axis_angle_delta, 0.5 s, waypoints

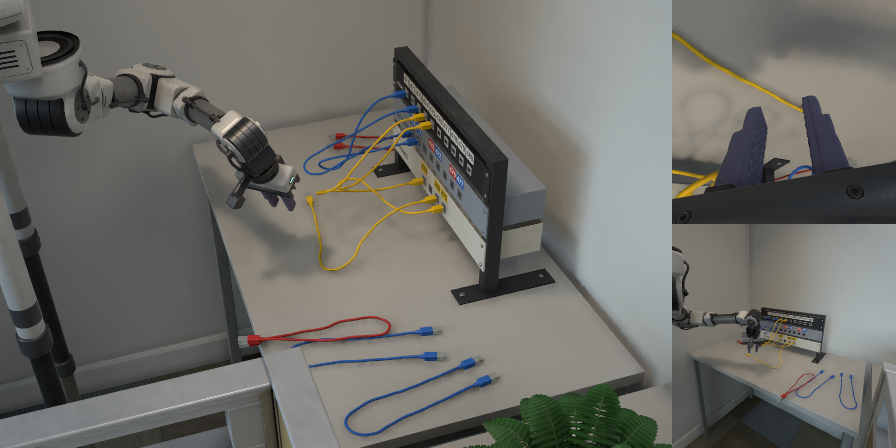R 625 10 104, 33 31 -89, -71 70 -1, 28. Base. Camera 298 -1448 1111, 23 78 -58, 95 -31 -4

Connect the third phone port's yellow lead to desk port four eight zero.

position: 0.1 8.6 -4.7; rotation: -0.15 0.11 0.98 30.4
base: 0.0 0.0 0.0
